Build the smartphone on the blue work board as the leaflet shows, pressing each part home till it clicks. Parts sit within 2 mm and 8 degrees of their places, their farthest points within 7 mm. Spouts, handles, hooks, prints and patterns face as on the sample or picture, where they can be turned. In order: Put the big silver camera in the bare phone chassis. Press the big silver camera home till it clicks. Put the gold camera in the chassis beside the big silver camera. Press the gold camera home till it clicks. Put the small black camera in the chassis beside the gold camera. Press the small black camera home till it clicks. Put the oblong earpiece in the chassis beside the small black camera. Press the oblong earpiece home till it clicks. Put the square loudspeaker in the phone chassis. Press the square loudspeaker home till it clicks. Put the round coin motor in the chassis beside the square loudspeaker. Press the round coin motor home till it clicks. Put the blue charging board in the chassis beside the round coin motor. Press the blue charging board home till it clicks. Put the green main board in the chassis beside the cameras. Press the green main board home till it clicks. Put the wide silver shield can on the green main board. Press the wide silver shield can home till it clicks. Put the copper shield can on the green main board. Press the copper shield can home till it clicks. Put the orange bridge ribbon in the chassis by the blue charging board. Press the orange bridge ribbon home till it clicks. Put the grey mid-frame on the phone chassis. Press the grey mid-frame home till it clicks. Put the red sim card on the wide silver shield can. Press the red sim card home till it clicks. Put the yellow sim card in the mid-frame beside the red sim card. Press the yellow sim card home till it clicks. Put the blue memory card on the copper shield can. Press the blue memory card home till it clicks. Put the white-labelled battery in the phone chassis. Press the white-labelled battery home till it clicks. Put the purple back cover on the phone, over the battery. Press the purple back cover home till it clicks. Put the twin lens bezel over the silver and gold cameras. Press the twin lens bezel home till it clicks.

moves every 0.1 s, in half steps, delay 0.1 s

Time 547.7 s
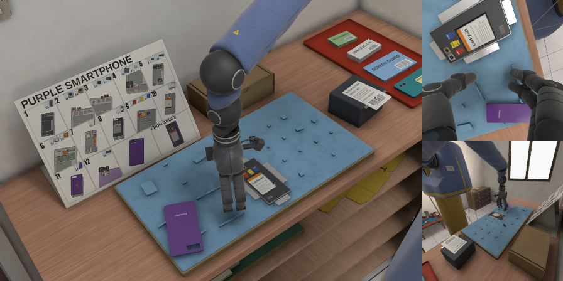C543 R494745465500600499529500404067t500454673i515544674m485544673e563611531

R443494466500410500500t500501499
R444496465501410501500e449474452
R444498462501410501500e448472448
R444498462500410500500e449472444
R447498468500414500500
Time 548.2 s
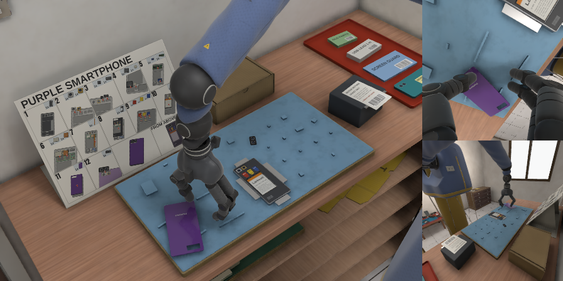C543 R478744455500600499592499461066t500456672i515544674m485543673e548603516

R453498470500424503500
R462498475500442503500
R475500482500460500500
R488500490500478500500
hold
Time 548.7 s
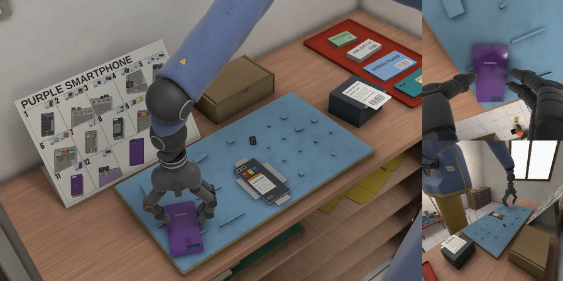C543 R468744449501600499599499517066t500455672i515544674m485543673e540599506

hold
hold
hold
R500506500
R500514500
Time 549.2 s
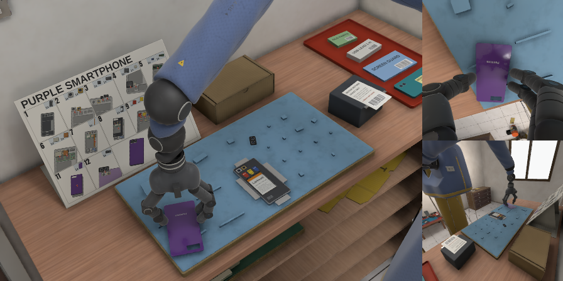C543 R468745449500600499598500518066t500455672i515544674m485543673e540600506

R501516499
R500514497
R500510497
R501506499
hold
